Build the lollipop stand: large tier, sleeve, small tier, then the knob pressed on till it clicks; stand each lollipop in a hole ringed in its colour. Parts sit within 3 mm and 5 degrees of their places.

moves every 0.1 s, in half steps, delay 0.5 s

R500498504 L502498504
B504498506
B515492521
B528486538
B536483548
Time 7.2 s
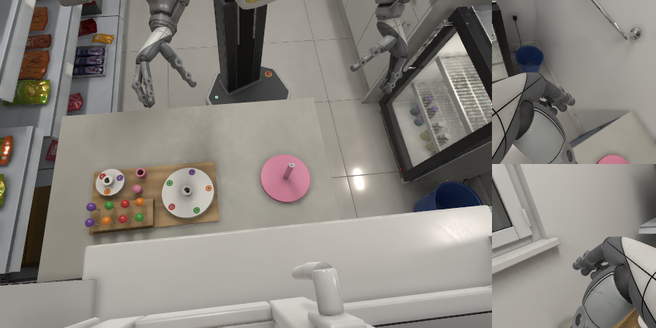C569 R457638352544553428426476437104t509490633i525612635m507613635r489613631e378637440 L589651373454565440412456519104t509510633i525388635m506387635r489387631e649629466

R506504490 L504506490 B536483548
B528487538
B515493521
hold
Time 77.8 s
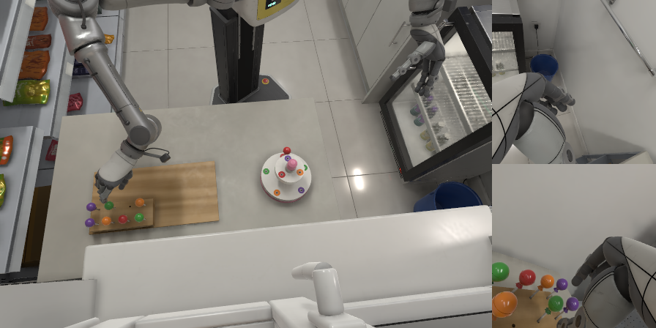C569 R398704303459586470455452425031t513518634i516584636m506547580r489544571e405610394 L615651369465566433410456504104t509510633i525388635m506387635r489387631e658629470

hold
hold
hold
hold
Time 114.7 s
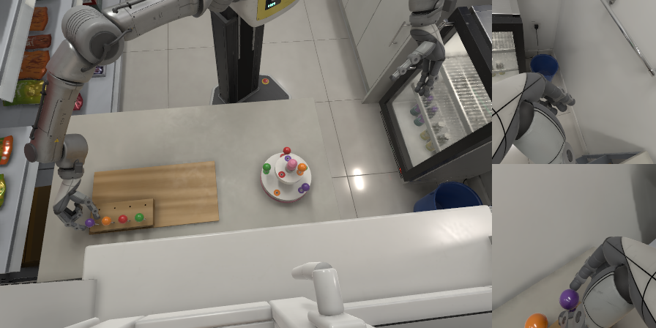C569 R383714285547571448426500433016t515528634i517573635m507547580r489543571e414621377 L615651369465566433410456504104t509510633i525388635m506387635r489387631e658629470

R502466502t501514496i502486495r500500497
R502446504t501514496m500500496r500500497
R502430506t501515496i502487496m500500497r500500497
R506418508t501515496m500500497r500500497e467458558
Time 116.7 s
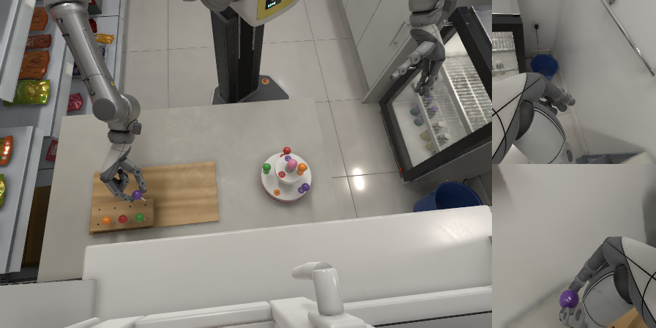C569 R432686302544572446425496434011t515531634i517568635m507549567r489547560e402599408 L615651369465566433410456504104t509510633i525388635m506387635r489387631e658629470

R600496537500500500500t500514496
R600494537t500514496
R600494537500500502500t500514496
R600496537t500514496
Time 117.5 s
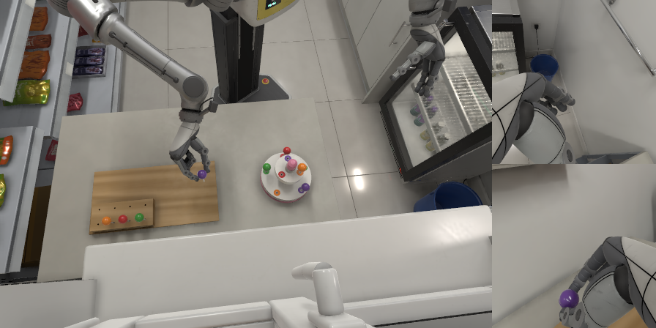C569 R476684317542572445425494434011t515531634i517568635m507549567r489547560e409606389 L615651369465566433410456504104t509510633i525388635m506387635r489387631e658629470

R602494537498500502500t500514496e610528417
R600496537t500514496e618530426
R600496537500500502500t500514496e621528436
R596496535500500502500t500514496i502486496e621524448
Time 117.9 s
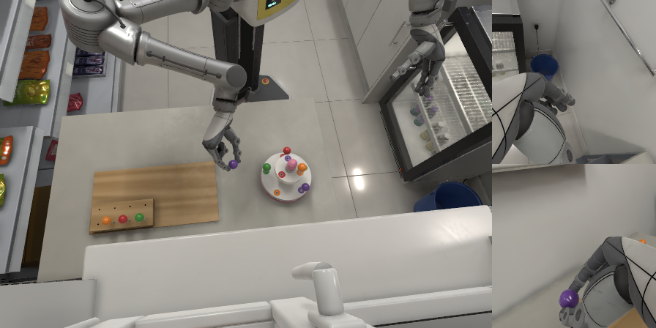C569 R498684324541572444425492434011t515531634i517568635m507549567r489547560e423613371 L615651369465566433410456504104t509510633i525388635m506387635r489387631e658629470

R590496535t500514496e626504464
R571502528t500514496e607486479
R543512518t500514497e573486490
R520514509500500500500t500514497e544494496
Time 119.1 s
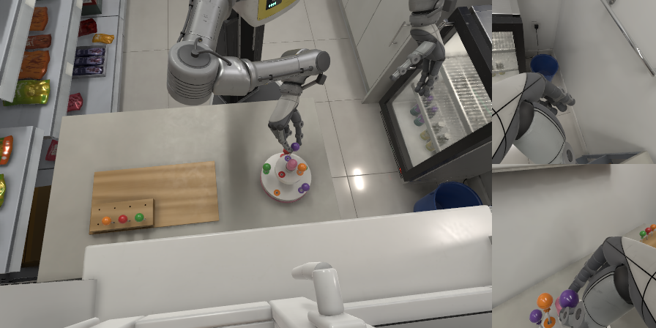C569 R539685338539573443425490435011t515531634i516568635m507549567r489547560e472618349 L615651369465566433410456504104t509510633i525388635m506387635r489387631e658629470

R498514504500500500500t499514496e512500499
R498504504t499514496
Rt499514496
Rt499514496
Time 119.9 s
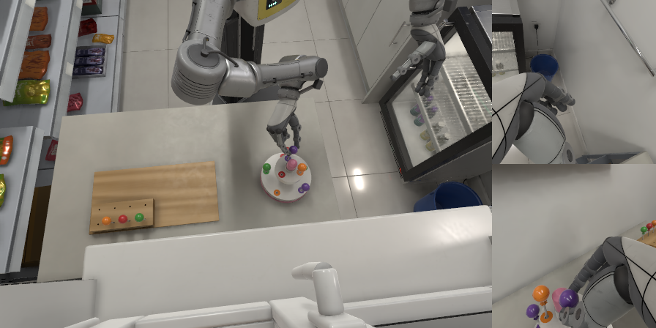C569 R539691338540572443425490435011t515531634i516568635m507549567r489547560e476617349 L615651369465566433410456504104t509510633i525388635m506387635r489387631e658629470

R500512502t499514496e518498501
R500510502t499514496e516498501
R498506504t499514496e512494501
R500504504t499514496e514492501
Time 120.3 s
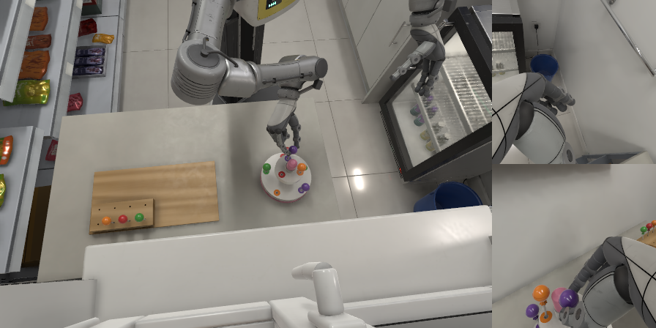C569 R539691338539572443425490435011t515531634i516568635m507549567r489547560e476617349 L615651369465566433410456504104t509510633i525388635m506387635r489387631e658629470

Rt499514496e512494501
Rt499514496
Rt499514496
Rt499514496
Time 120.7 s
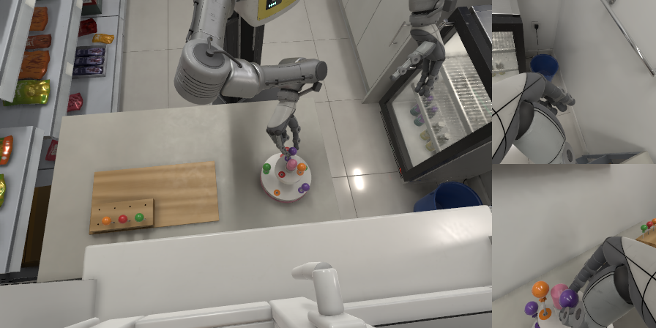C569 R539694338539572443425489435011t515531634i516568635m507549567r489547560e478616349 L615651369465566433410456504104t509510633i525388635m506387635r489387631e658629470

Rt499514496
R498498502500498500500t499507498i501493498
R498498502500496500500t500499500i500499500
R498498502500496500500i500501500
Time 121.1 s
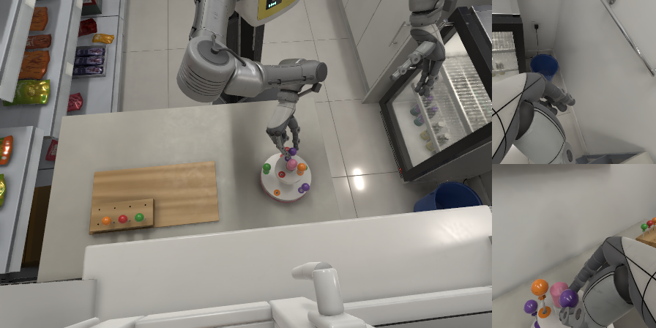C569 R539694338539572443425490435011t515531634i516568635m507549567r489547560e480615349 L615651369465566433410456504104t509510633i525388635m506387635r489387631e658629470

R500498502
Rt500500499i500501500
Rt500499500i500501500
Rt499495500i500505500m500500501
Rt499493500i500508500m500500502r500498505
Rt499495500m500498508r500497507
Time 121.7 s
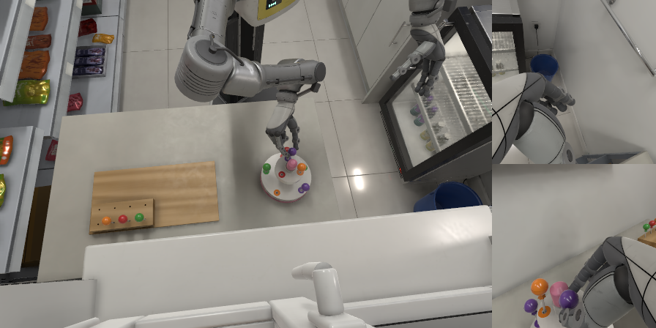C569 R538694338541572444426490433014t515529634i516570636m507549567r489547560e478614349 L615651369465566433410456504104t509510633i525388635m506387635r489387631e658629470

Rm500499509r500497507
Rm500499508r500499505
R498490506t500498500i500502500m500500505r500500504
R493474512500498502500t499495500i500505500
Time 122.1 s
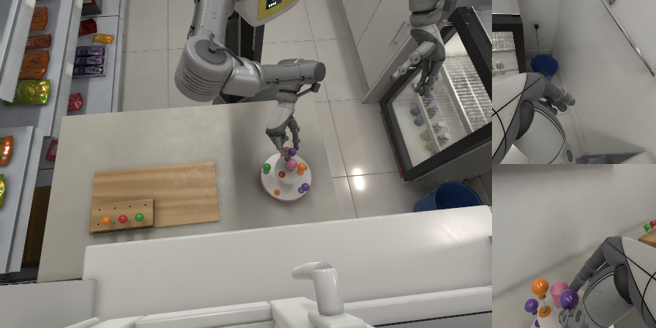C569 R539694338541572444426490433019t515526634i516573636m507549568r489547561e479614349 L615651369465566433410456504104t509510633i525388635m506387635r489387631e658629470

R481466517502498508500
R461470522503496514500
R439482509505496518500t500499500
R423498482505496520500
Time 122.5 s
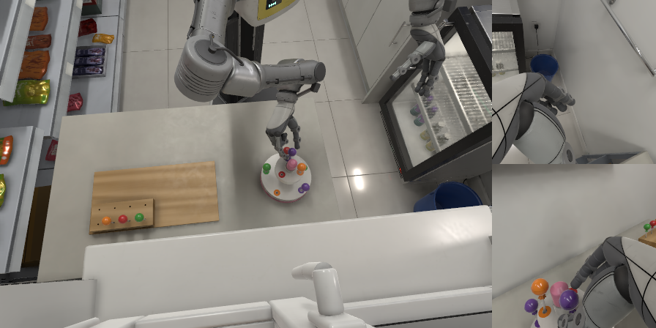C569 R539694338541572444426490433024t514522634i516579636m507547578r489543569e478614349 L615651369465566433410456504104t509510633i525388635m506387635r489387631e658629470

R416508462505494520500
R410510455507494522500e404486533
R410510457507496524500
R412510460505496522500
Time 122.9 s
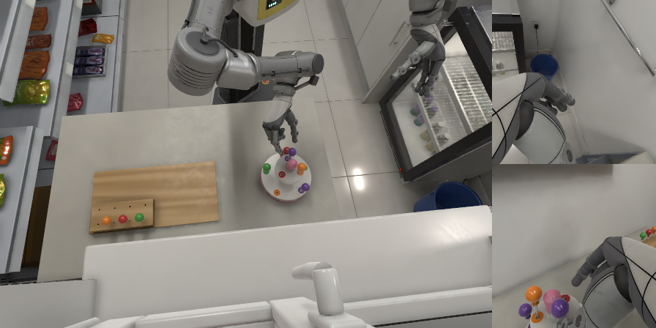C569 R532688341537576446429485431031t513518634i516583636m507547580r489544571e470609351 L615651369465565433410456504104t509510633i525388635m506387635r489387631e658629470

R412510458505496522500
R410510457505496524500
R410508457505494524500
R412508460505494522500
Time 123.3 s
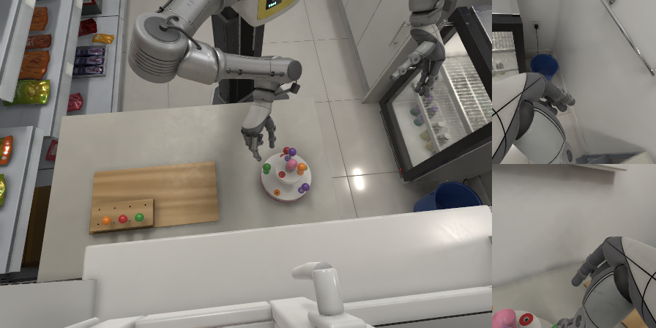C569 R513691333526584452435478427032t513518634i516583636m507547580r489544571e449606358 L614651369465566433410456504104t509510633i525388635m506387635r489387631e658629470

R412510460505496522500
R412510460503496522500
R414510458503494522500
R412510458503494524500
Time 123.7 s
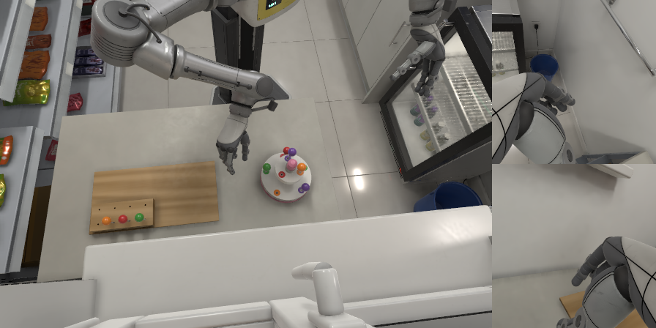C569 R493694323512589456443470424032t513518634i516583636m507547580r489544571e430607368 L615651369465566433410456504104t509510633i525388635m506387635r489387631e658629470

R412510460503496524500
R414510460501496522500
R414510460501494522500
R412510460503494524500
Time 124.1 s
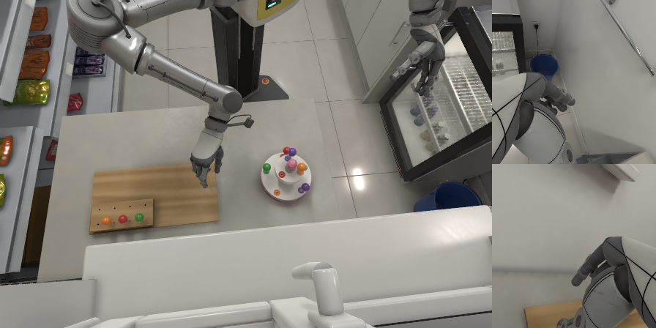C569 R473697314498592460451464420032t513518634i516583636m507547580r489544571e418609378 L615651369465566433410456504104t509510633i525388635m506387635r489387631e658629470

R412510458503494524500
R412512458501496522500
R418512462501496522500
R428510466501494522500
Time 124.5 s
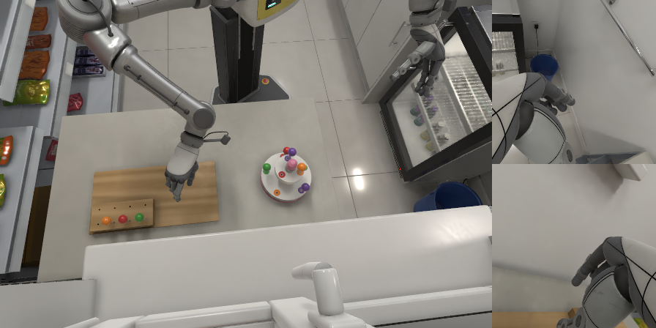C569 R452700304484591462462458418032t513518634i516583636m507547580r489544571e412611383 L615651369465566433410456504104t509510633i525388635m506387635r489387631e658629470

R445512473501496518500
R471518487499498512500
R490518496500498506500
R498508500
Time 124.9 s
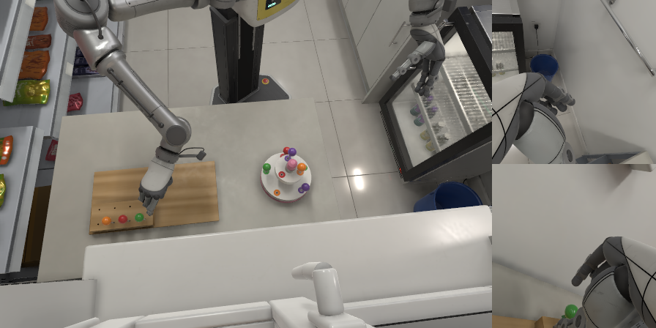C569 R432703294469588463473455415032t513518634i516583636m507547580r489544571e411611384 L615651369465566433410456504104t509510633i525388635m506387635r489387631e658629470

hold
hold
hold
hold
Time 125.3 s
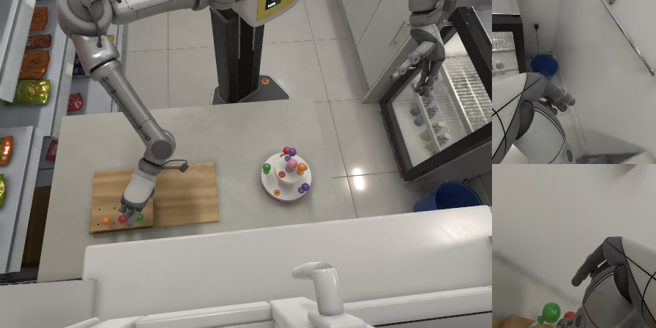C569 R421707289460584463481453414032t513518634i516583636m507547580r489544571e414612381 L615651369465566433410456504104t509510633i525388635m506387635r489387631e658629470

hold
R504496502
hold
hold
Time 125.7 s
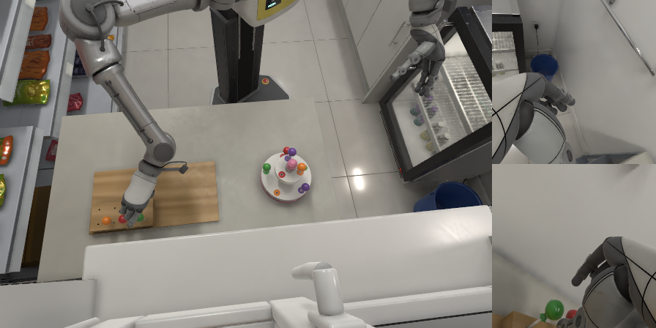C569 R421707289460584463481453414032t513518634i516583636m507547580r489544571e414612381 L615651369465566433410456504104t509510633i525388635m506387635r489387631e658629470

hold
R500514504t501504500i500496500
R500528506t501505500i500494500
R500528504t501505500i500494500
R498520502t501504500i500494500
R500510502t501503500i500494500m499500501
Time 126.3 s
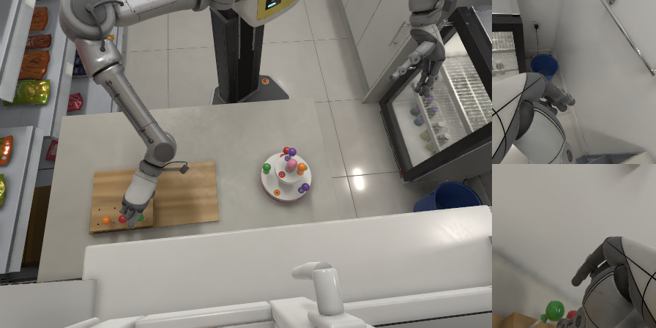C569 R422707289460584463481453414032t513518634i516583636m507547580r489544571e414612380 L615651369465566433410456504104t509510633i525388635m506387635r489387631e658629470

Rt501503500i500494500
Rt501504500i500494500
R500496504t501504500i500494499
Rt500504500i500493499
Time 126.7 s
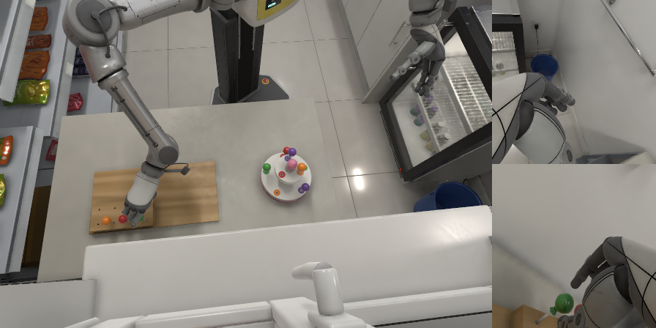C569 R422713289460584463481453414024t514523634i516577636m507547580r489544571e417614377 L615651369465566433410456504104t509510633i525388635m506387635r489387631e658629470

Rt500504500i500494500
Rt500502500i500499500
R500494502t500507499i501494498m500500498r500500499
R500478502t501512497i502488496m500500496r500500497
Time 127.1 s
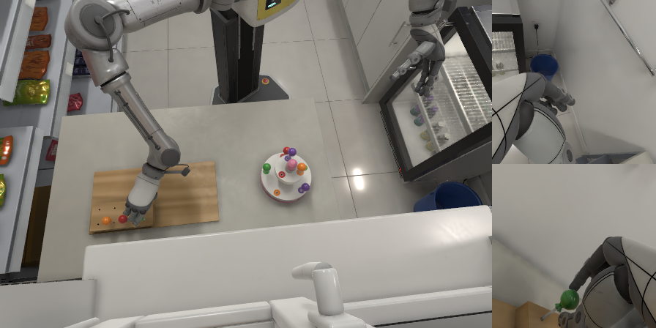C569 R421714289460584463481453414016t515527634i517570636m506547580r489544571e417614376 L615651369465566433410456504104t509510633i525388635m506387635r489387631e658629470

R500456504t501514496i502487495
R500436504t501516496i502486496m500500497r500500497
R506422504500498500500t501516496m500500497r500500497
R525418511500496500500t501516496m500500497r500500497
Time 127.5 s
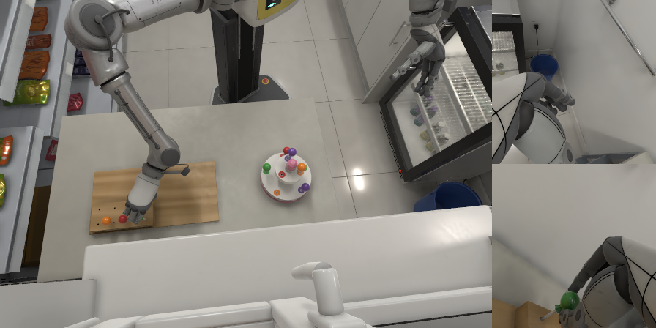C569 R421714289460584463481453414013t515528634i516567636m506547580r489544571e417614376 L615651369465566433410456504104t509510633i525388635m506387635r489387631e658629470

R549418521500494500500t501516496i502486495m500500497r500500497
R571430528500494500500t501515496m500500497r500501497
R585442530500496500500t501515496m500500497r500501497
R590448533502496500500t501515496m500500497r500501497
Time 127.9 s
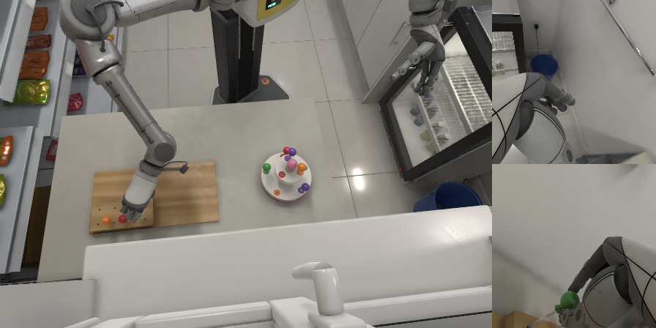C569 R422704289460584463481453414011t515529634i517566635m506547576r489544567e411611385 L615651369465566433410456504104t509510633i525388635m506387635r489387631e658629470

R592448533502496500500t501515496m500500497r500501498
R592450535500496502500t501515496m500500497
R592450535500494502500t501515496m500501498r500501499
R594450535502494500500t501516496
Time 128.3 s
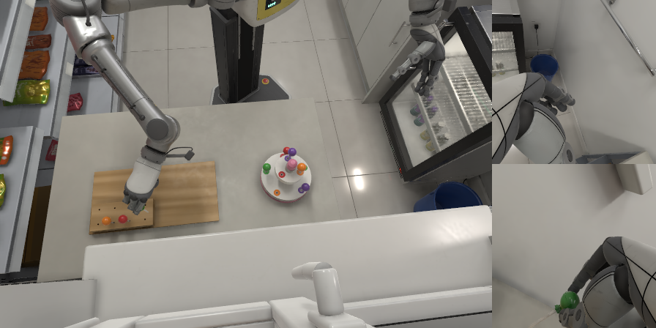C569 R434688293461584462485453413011t515529634i517566635m507548572r489544563e407610391 L615651369465566433410456504104t509510633i525388635m506387635r489387631e658629470

R594454535502496500500t501516496
R596460535500496500500t501515496
R598466537500496500500t501515496
R600472537502496500500t501516496
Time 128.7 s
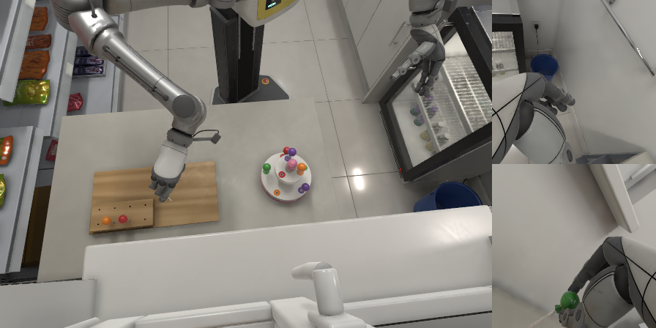C569 R454677300462584461488454412011t515529634i517566635m507548569r489546561e410609387 L615651369465566433410456504104t509510633i525388635m506387635r489387631e658629470

R602476537502494500500t501516496
R602484537t501516496e585484438
R602490539500496502500t501515496e597484439
R602498539502494502500t501515496e601488445
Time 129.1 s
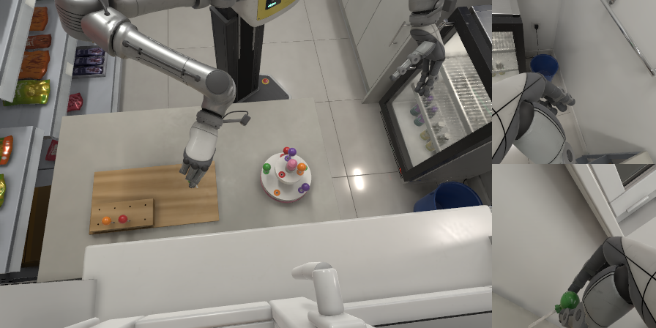C569 R474667307464584460491454412012t515529634i517566635m507549568r489546560e418607378 L615651369465566433410456504104t509510633i525388635m506387635r489387631e658629470

R602506537502494500500t501516496
R602512537500496500500t501516496
R600518537500496500500t501516496e618498460
R600522539502494500500t501516496e625482474
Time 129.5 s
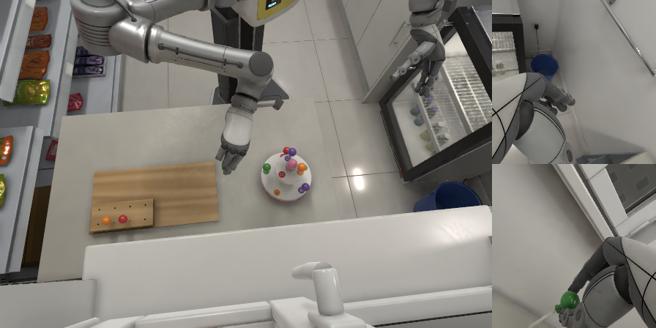C569 R497663315465584459494455411012t515529634i517566635m507549568r489546560e436604365 L615651369465566433410456504104t509510633i525388635m506387635r489387631e658629470

R598524537502494500500t501516496e633470489
R596530537502494500500t501516496e636470499
R590540537502494500500t501516496e636474509
R578552532500494500500t501516496e629482517
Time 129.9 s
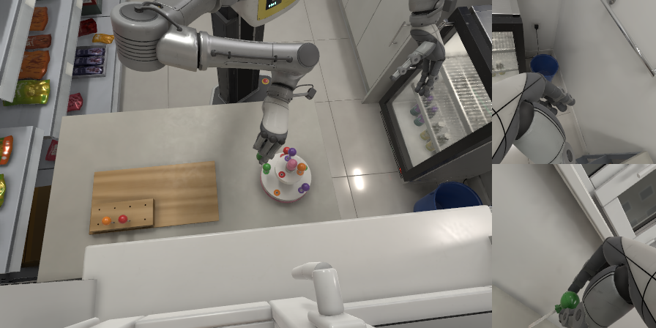C569 R519665322466584458498455411012t515529634i517566635m507549568r489546560e459603355 L615651369465566433410456504104t509510633i525388635m506387635r489387631e658629470

R565562525500494500500t501516496e611504514
R549570519t501516496e584532502
R535576514502496500500t501516496
R521582511502494500500t501516496
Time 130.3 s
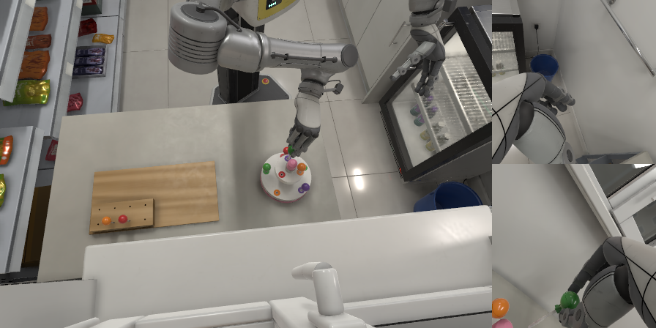C569 R541672330467585458502456410012t515529634i517566635m507549568r489546560e488596355 L615651369465566433410456504104t509510633i525388635m506387635r489387631e658629470

R512582507t501516496
R504566504500496498500t501516496
R500546504t501516496
R500522504t501516496
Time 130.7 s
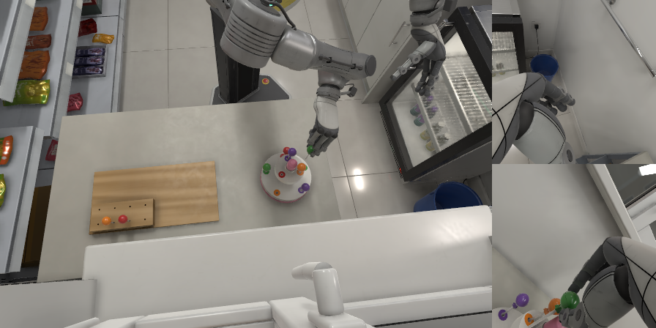C569 R554687334468584457505456410012t515529634i517566635m507549568r489546560e508601356 L615651369465566433410456504104t509510633i525388635m506387635r489387631e658629470

Rt501516496
R498498502t501516496
Rt501516496
Rt501516496
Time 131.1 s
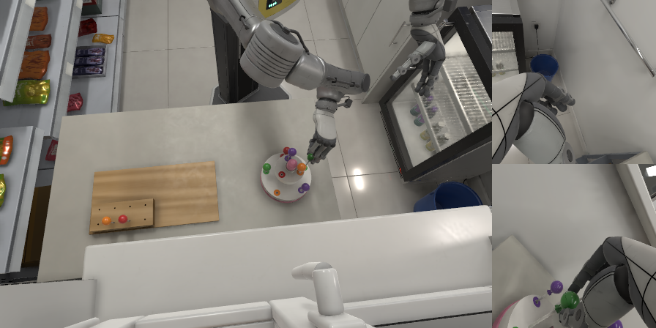C569 R557703335469585457508457410012t515529634i517566635m507549568r489546560e514612355 L615651369465566433410456504104t509510633i525388635m506387635r489387631e658629470

Rt501516496
R498498502t501516496
R496498502t500516496
Rt500516496
Rt500516496
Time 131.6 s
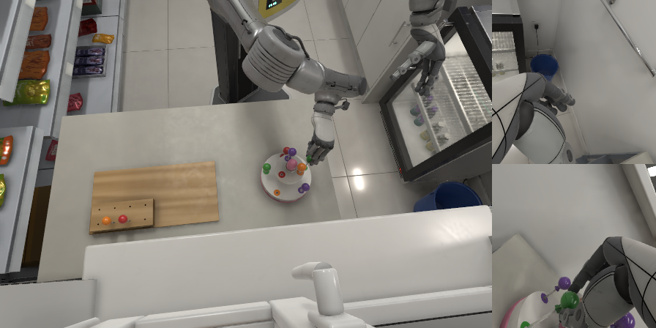C569 R557705335470585457508457410012t515529634i517566635m507549568r489546560e515613355 L615651369465566433410456504104t509510633i525388635m506387635r489387631e658629470

Rt500516496
Rt500516496
R500500498502500502500t500516496
R502502494506500506500t500516496
R502506494508500506500t500516496
R502512498t500516496
R500516502t500516496
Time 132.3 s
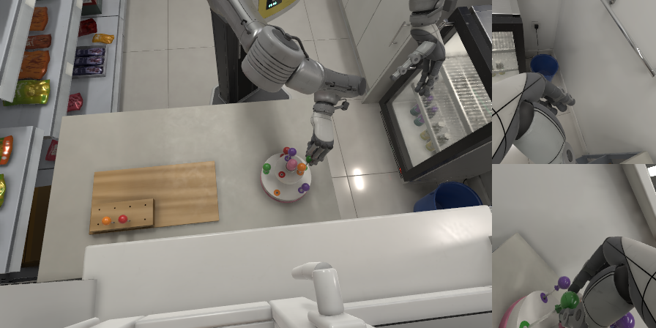C569 R557705335470585457508457410012t515529634i517566635m507549568r489546560e514612355 L615651369465566433410456504104t509510633i525388635m506387635r489387631e658629470

R498516504t500516496
R498514502t500516496
R500510502t500516496
R500508504t500516496
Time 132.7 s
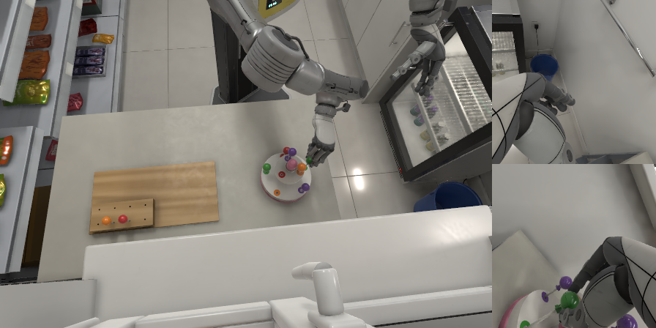C569 R557706334467585460510461408012t515529634i517566635m507549568r489546560e514613354 L615651369465566433410456504104t509510633i525388635m506387635r489387631e658629470

R498506504t500516496
R498502502t500516496
Rt500516496
Rt500516496
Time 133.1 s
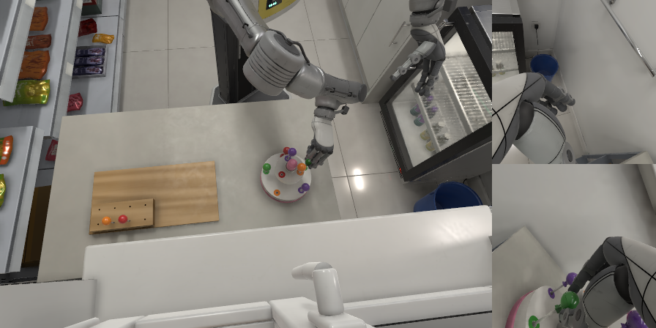C569 R557710334467585460510461408012t515529634i517566635m507549568r489546560e515616354 L615651369465566433410456504104t509510633i525388635m506387635r489387631e658629470

Rt500516496
Rt500516496
R498498502500498500500t500508498i501493498
R498498502500496500500t500499500i500499500
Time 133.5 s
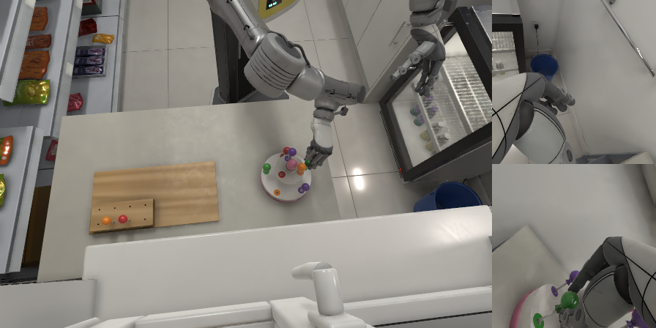C569 R557711334467585460510461408012t515529634i517566635m507549568r489546560e516617354 L615651369465566433410456504104t509510633i525388635m506387635r489387631e658629470

R498498502500494500500i500501500
hold
R500498502t500500499i500501500
Rt500499500i500501500
Rt499495500i499505500m500500501r500500501
Rt499493500i500510500m500501504r500498505
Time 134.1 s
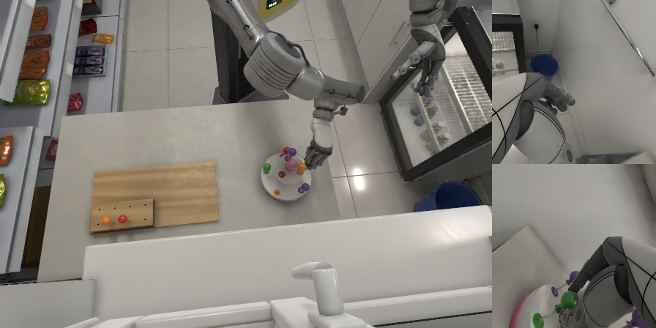C569 R557711334467585459512461409014t515528634i517567636m507549568r489546560e515616354 L615651369465566433410456504104t509510633i525388635m506387635r489387631e658629470

Rt499495500i500509500m500499507r500499506
Rt500499500m500499504r500499506
Rm500498507r500499506
R502488506t500499500i500503500
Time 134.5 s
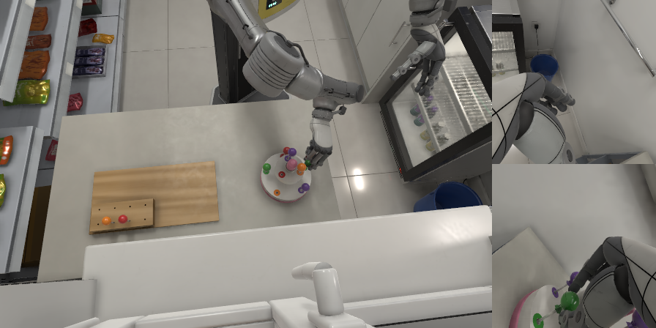C569 R557711334468585459513461409016t515527634i517568636m507549568r489546560e515616354 L615651369465566433410456504104t509510633i525388635m506387635r489387631e658629470

R507472512t500496500i500505500m500500505r500499503
R507450512500502496500
R504430508501502488500
R496414504501504480500
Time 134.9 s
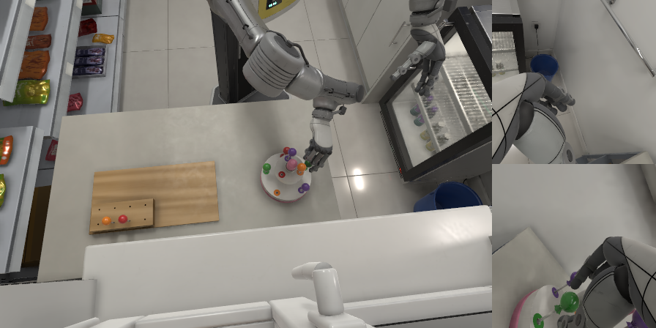C569 R557711334468585459513461409025t514521634i516578636m507548574r489545567e515616354 L615651369465566433410456504104t509510633i525388635m506387635r489387631e658629470

R492400502503506476500
R476400497503506474500
R453412488501506472500
R427442478501506474500
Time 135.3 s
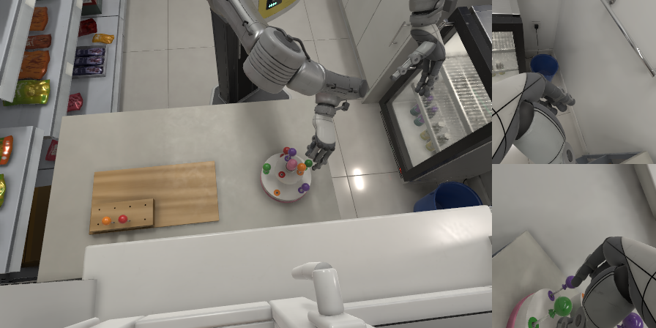C569 R559704336470586460511461409031t513518634i516583636m507547580r489543571e512609355 L615651369465565433410456504104t509510633i525388635m506387635r489387631e658629470

R407478473503504480500
R397502471501502484500
R395514469501502488500
R397516471501504488500
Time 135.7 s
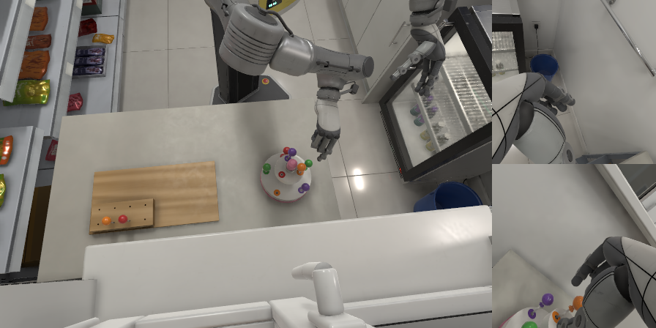C569 R556683336485591462500461408031t513518634i516583636m507547580r489543571e493596355 L615651369465565433410456504104t509510633i525388635m506387635r489387631e658629470

R397516473501504488500
R399514473499502488500
R397514471499502490500
R397514471501502488500
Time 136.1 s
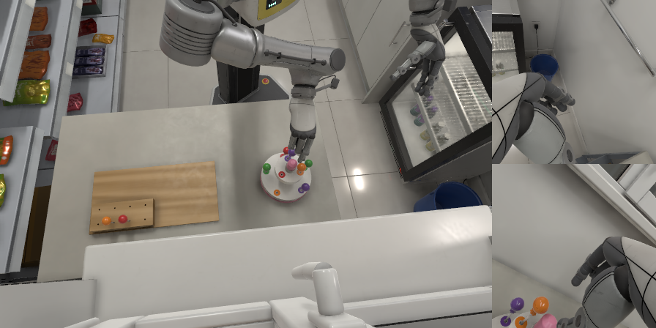C569 R536680329499593463492463407031t513518634i516583636m507547580r489543571e464597357 L615651369465566433410456504104t509510633i525388635m506387635r489387631e658629470

R397514471501504488500
R397516473501504488500
R399514471499502488500
R399514471499502488500
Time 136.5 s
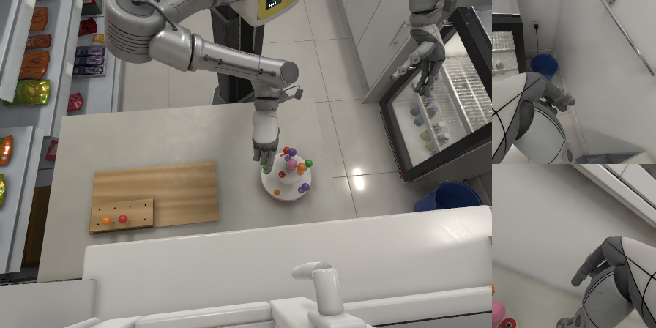C569 R514684323506593463487464407031t513518634i516583636m507547580r489543571e436602366 L615651369465566433410456504104t509510633i525388635m506387635r489387631e658629470

R397514473501502488500e438524573
R399514473501502490500e446524569
R399514473499502490500e459518560
R397516471499502490500e472512547
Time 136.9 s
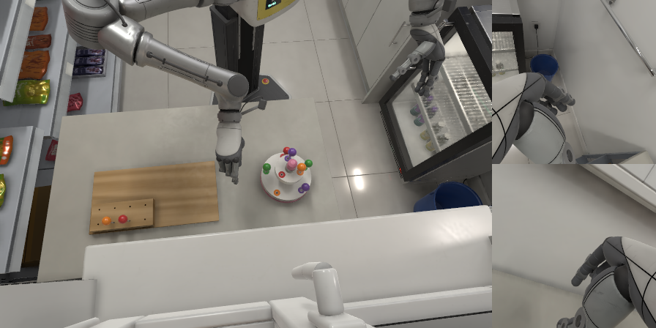C569 R492688316514592464482467407031t513518634i516583636m507547580r489543571e413609383 L615651369465566433410456504104t509510633i525388635m506387635r489387631e658629470

R399516471500502492500e478506539
R399514471500502492500
R399514473498502492500
R399514473498502492500
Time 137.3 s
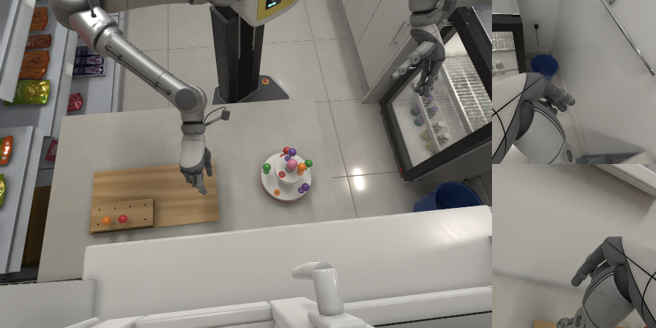C569 R470691309521591464478468408031t513518634i516583636m507547580r489543571e401614399 L615651369465566433410456504104t509510633i525388635m506387635r489387631e658629470

R397514471498504492500
R399514471498504492500
R399514471500502492500
R399514473500502492500
